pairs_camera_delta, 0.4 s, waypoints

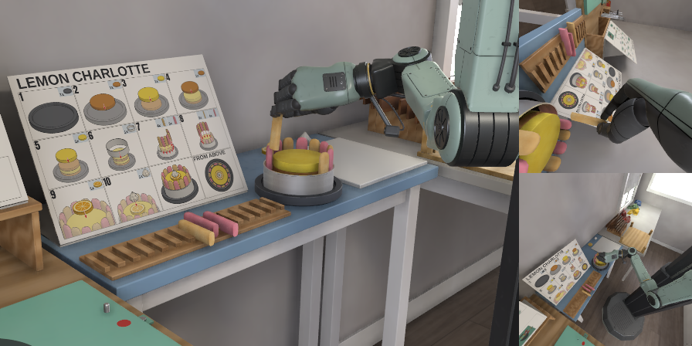R 45 -119 1320, -56 20 80, -82 -3 -57, 0, tips 20 42 148, 22 69 150, 8 53 78, -13 51 69. Base. Camera 486, 2 -95 -32

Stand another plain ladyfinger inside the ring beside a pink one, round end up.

position x=+1 y=+27 z=+8 rotation rx=-1.9 ry=+1.0 rz=+1.6 thumb thumb_x=+1 thumb_y=+4 thumb_z=-1 index index_x=+1 index_y=-5 index_z=-1 middle middle_x=+0 middle_y=+0 middle_z=+1 ring ring_x=+0 ring_y=-1 ring_z=+1 | base forward=+1 left=+0 turn_left=-0.1
